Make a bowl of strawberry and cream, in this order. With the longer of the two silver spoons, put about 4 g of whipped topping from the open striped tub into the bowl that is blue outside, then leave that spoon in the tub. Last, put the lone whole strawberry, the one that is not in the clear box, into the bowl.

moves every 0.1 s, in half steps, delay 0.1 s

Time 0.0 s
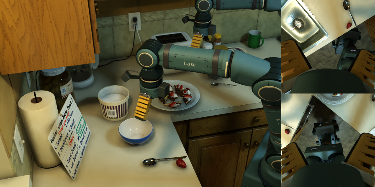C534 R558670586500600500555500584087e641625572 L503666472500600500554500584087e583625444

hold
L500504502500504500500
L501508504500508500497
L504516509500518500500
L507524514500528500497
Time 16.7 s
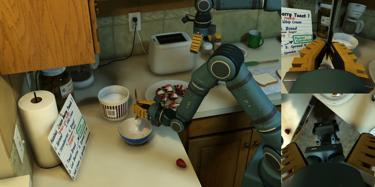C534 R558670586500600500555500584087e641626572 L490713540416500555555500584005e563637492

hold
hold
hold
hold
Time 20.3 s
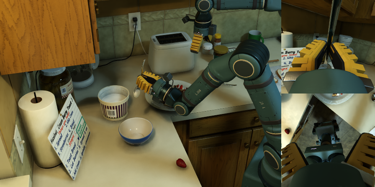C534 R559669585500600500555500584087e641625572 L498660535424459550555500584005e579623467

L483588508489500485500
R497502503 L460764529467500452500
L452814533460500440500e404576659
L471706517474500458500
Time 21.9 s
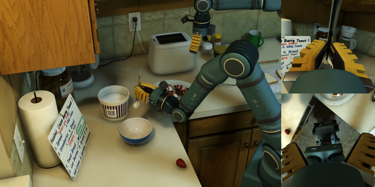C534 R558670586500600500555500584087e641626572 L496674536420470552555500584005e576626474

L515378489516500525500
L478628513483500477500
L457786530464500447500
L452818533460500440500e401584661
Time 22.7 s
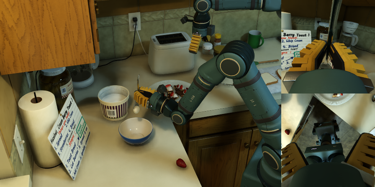C534 R558670586500600500555500584087e641626572 L495680537419474553555500584005e574627477

L530294481528500542500
L490536506497500495500
R498502501 L464734526470500457500e438536620
L453820531458500440500e407570664
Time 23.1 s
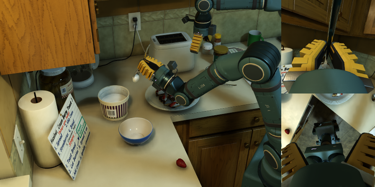C534 R558670585500600500555500584087e641625572 L495675537421469552555500583005e575626475

L458786526463500443500e410586644
L476670512478498465500e445560577
L494558500e482520522
L502500499499500498500e500498498
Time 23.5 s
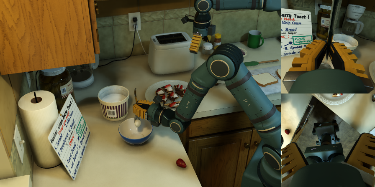C534 R558670586500600500555500584087e641626572 L489714540416499554554501584005e563638494

hold
hold
hold
L502498499500500500500
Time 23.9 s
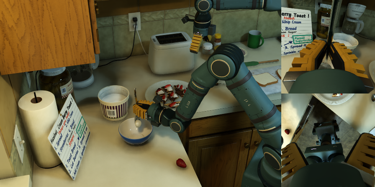C534 R558670586500600500555500584087e641625572 L490713540416500555555500584005e563638494

hold
hold
hold
hold
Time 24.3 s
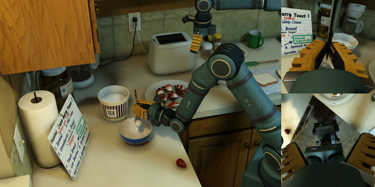C534 R558670586500600500555500584087e641625572 L490713540416500555555500584005e563637494

hold
hold
hold
hold
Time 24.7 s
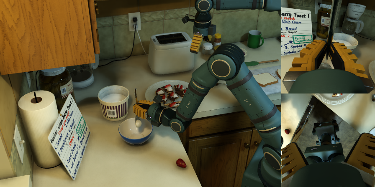C534 R558670586500600500555500584087e641625572 L490713540416500555555500584005e563637494

hold
hold
L517376490515500522500
L536252478531500547500
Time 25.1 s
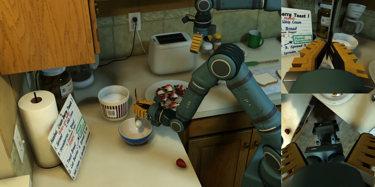C534 R557670586500600500555500584087e641625572 L490706540416494555555500584005e566634490

L549178469540500562500
L547194469540500562500
L514380487518500525500
L479624511485500478500e469518564
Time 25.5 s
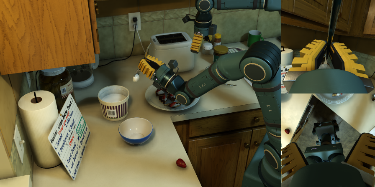C534 R558670585500600500555500584087e641625573 L499653534425455549555500584005e581623464

L457788530464500447500e423550650
L452822533458500438500e402582665
L476662512480498466500e449548578
L514422487509500513500e530474456
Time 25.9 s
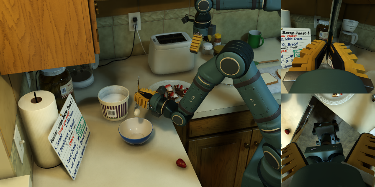C534 R557670586500600500555500584087e641625572 L491706539416493554555500584005e566635490

L542232474531500549500
R507496496 L552176468540500562500
L530290481528500542500
L491528504499500496500
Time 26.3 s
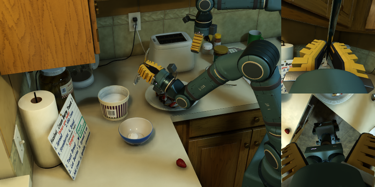C534 R558670585500600500555500584087e641625572 L498654534425455549555500584005e581623464

L464736526472500458500e436538620
R499502506 L454818534460500440500e407570664
L463748524467500450500e423570625
R500498500 L499516498497500495500e499502504
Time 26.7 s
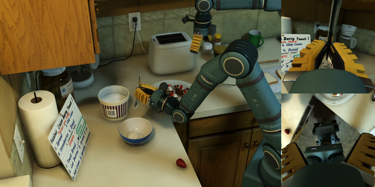C534 R558670586500600500555500584087e641625572 L491704540417491555555500584005e566634490

L533300477524500535500e568438396
L551188470537500557500e596424343
R503498497 L544218472535500556500
L506430493510500517500
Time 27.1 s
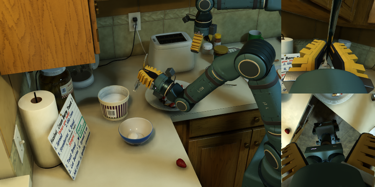C534 R559670586500600500555500584087e641625572 L499656535424457550555500584005e581623466

R496504501 L471664515481500470500
L455804532463500443500e415558656
R499502506 L452814533460498438500e403586661
L471714517472498458500e432570604
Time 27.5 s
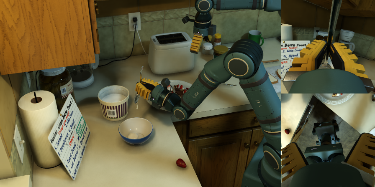C534 R558670586500600500555500584087e641625572 L491701539417490555555500584005e567633489

L489592503487500480500e471532540
hold
R502498499
hold
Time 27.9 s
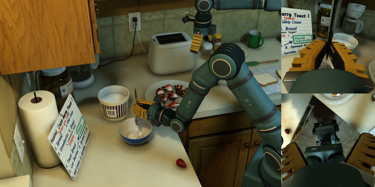C534 R558670586500600500555500584087e641625572 L490713540416500555555500584005e564637494

hold
hold
L500500500
hold
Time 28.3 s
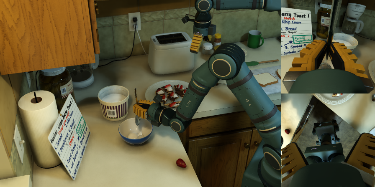C534 R558670586500600500555500584087e641625572 L490713540416500555555500584005e564637494

hold
hold
R502500500
L497498505
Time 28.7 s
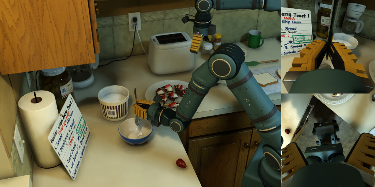C534 R558670586500600500555500584087e641625572 L490713540416500555555500584005e563637494

L488494515497500495500
L477486533493502488500
L462476559487504480500
L451470580482504475500
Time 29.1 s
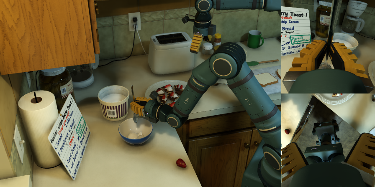C534 R558670586500600500555500584087e641625572 L485711547417509556556500583005e565636494

L444470591478506472500
L441472594478506472500
L438478598478506472500
L438488598479506470500
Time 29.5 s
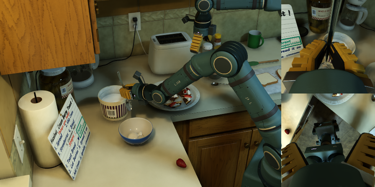C534 R558670586500600500555500584087e641625572 L473705565423533556559501581005e565638499

L435498599478506472500
L439506592482504475500
L448510582485504480500
L455510571486504482500
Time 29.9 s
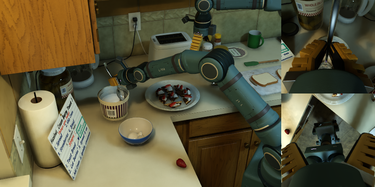C534 R558670586500600500555500584087e641625572 L461705584433553552562501579005e557652509

L459520562488502482500
L467540547489502485500
L479558532493502488500
L490566514494502492500
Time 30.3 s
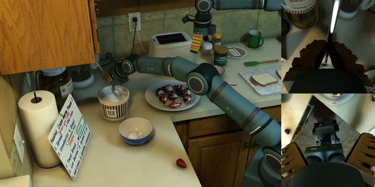C534 R558670586500600500555500584087e641625572 L454713594441564548563500577005e548672518

L500566502495500495500
L503560497497500497500
L503552497497500495500
L505546495497500495500
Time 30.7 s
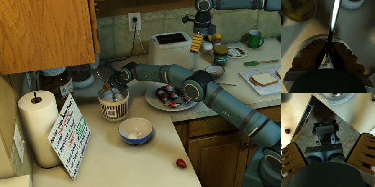C534 R558670586500600500555500584087e641625572 L454725595443568547564500577005e547677519

L505534495497500495500
L505520497
L502512499498500500514
hold
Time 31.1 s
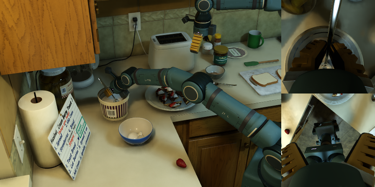C534 R558670586500600500555500584087e641625572 L455730594444569546564500577005e546678519

L500502500
hold
hold
hold
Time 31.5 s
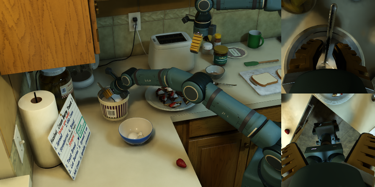C534 R558670586500600500555500584087e641625572 L455731594444569546564500577022e546678520

hold
hold
hold
hold
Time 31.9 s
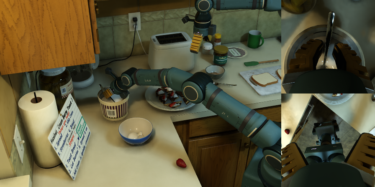C534 R558670586500600500555500584087e641625572 L455731594444569546564500577022e546678520

L503494497
L505488495
L511476490500500498500
L516468486
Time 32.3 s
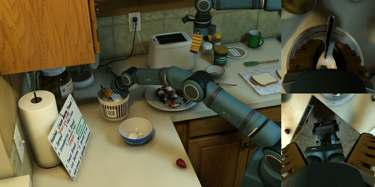C534 R558670586500600500555500584087e641625572 L456728593444570546564500577022e547675519

L523458481
L529452474
L537444460
L542442447499500498503
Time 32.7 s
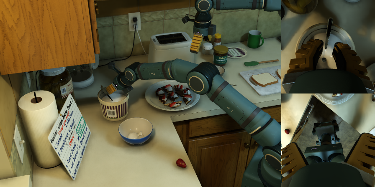C534 R558670586500600500555500584087e641625572 L462719587445570546564500577022e552661513

L552456435494502492500
L560472427488504489509
L566490418484504483500
L570500413480506481505
